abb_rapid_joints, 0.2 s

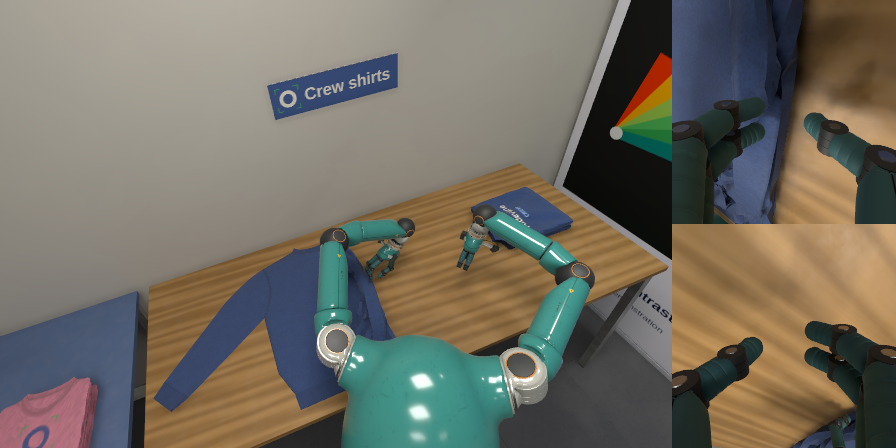R joints 118 60 -70 89 102 -90 -106, 570 -125 134, 4 14 -99, -96 29 0, 33, tips 0 -26 145, 12 24 147, -12 24 146. L joints 132 46 -109 78 -69 101 -5, 523 199 57, -29 45 -85, 46 -71 -53, 30, tips 0 25 146, 12 -23 147, -12 -23 147. Torso joints 362. Base. Camera -392 12 1185, 70 24 -67, 23 -97 -11
T_ROB_R: MoveAbsJ [118.3,60.3,-70.2,89.0,101.7,-89.7,-106.4], vmax, fine, tool0;
T_ROB_R: g_MoveTo 32.6;
T_ROB_R: Set_thumb [0.0,-25.5,145.0];
T_ROB_R: Set_index [11.5,24.3,146.5];
T_ROB_R: Set_middle [-11.5,24.0,146.3];
T_ROB_L: MoveAbsJ [131.6,45.7,-108.9,78.4,-68.6,100.8,-4.7], vmax, fine, tool0;
T_ROB_L: g_MoveTo 30.4;
T_ROB_L: Set_thumb [0.0,24.6,145.8];
T_ROB_L: Set_index [11.5,-23.0,146.7];
T_ROB_L: Set_middle [-11.5,-22.9,147.0];
Set_torso [362.1];
Set_base [0.0,0.0,0.0];

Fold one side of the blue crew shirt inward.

T_ROB_R: g_MoveTo 32.2;
T_ROB_R: Set_thumb [0.0,-25.3,145.0];
T_ROB_R: Set_index [11.5,24.0,146.4];
T_ROB_R: Set_middle [-11.5,23.9,146.4];
T_ROB_L: MoveAbsJ [130.7,46.4,-109.3,79.9,-69.2,100.0,-4.1], vmax, fine, tool0;
T_ROB_L: Set_thumb [0.0,24.4,145.8];
T_ROB_L: Set_index [11.5,-23.3,146.8];
T_ROB_L: Set_middle [-11.5,-22.7,147.0];
Set_base [-0.2,0.0,0.0];
